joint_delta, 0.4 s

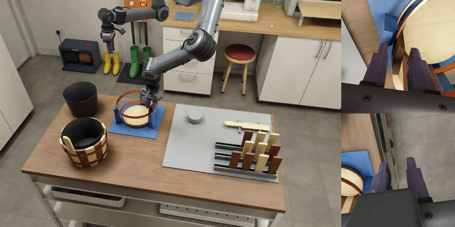R joints -18 -1 3 124 0 -106 43, 320 -260 280, 0 0 -100, -72 -70 0, 25. L joints 63 35 -115 95 -45 -23 -20, 359 168 150, 3 -9 -100, 28 -96 9, 30. Torso joints 756. Base. Camera 996 1061 1155, -47 -55 -69, -76 65 1

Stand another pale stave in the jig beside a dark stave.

R500500500501500499500500 L534580512602457477597500 B500500500
